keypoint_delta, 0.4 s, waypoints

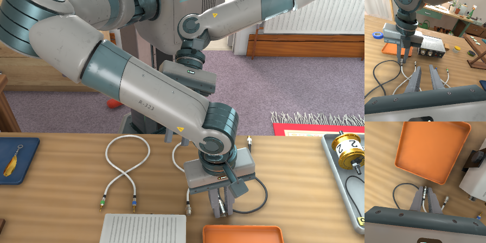R 90 661 416, 13 99 3, -97 13 -19, 17. L -11 554 527, -16 57 -81, -94 -34 -6, 28. Camera 677, 0 69 73, 100 0 0

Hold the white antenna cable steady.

R500481500483502496516497503 L500500494
